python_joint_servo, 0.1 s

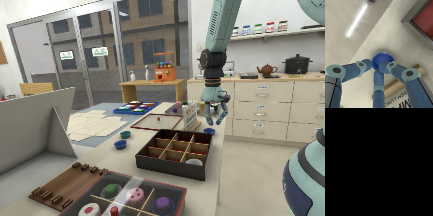R joints 44 28 123 11 25 -62, 276 -282 61, 0 0 -100, 99 14 0, 9, tips 0 -21 147, 8 4 147, -7 4 146. Torso joints 290. Base. Camera 206 392 320, 38 -88 -27, -92 -38 -7
arm.servo_j([0.763, 0.484, 2.145, 0.196, 0.440, -1.075])
arm.gripper.move(0.009)
arm.move_thumb(0.000, -0.021, 0.147)
arm.move_index(0.008, 0.004, 0.147)
arm.move_middle(-0.007, 0.004, 0.146)
torso.move(0.290)
base.move(0.000, 0.000, 0.000)

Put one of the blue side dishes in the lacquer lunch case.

arm.servo_j([0.762, 0.535, 2.142, 0.218, 0.392, -1.098])
arm.move_thumb(0.000, -0.020, 0.146)
arm.move_index(0.008, 0.004, 0.146)
